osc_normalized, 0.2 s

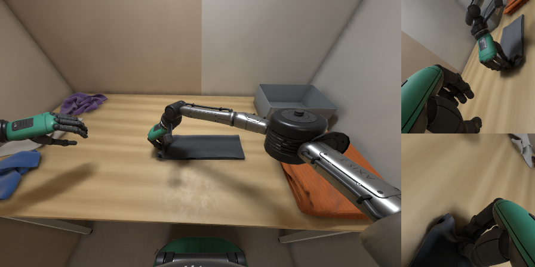R 499 168 18, 6 -8 -100, 2 100 -8, 1, tips 15 37 124, 22 52 126, 4 53 127, -12 47 122, -28 50 109. L 431 413 155, 36 -27 -89, -41 81 -42, 31, tips 15 -24 124, 21 -69 125, 4 -69 125, -13 -70 122, -28 -72 109. Base. Head 0 40. Camera 137 0 497, 68 0 -73, 0 -100 0

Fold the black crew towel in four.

[0.001, 0.000, 0.028, 0.008, -0.002, -0.001, 1.00, 0.000, 0.000, 0.000, 0.000, 0.000, 0.000, 0.000, 0.000, 0.000, 0.000, 0.000, 0.000, 0.000, 0.000, 0.000, 0.000, 0.000, 0.000, 0.000, 0.000, 0.000, 0.36, 0.000, 0.000, 0.000, 0.000, 0.000, 0.000, 0.000, 0.000, 0.000, 0.000, 0.000, 0.000, 0.000, 0.000, 0.000, 0.000, 0.000, 0.000, 0.000, 0.000]
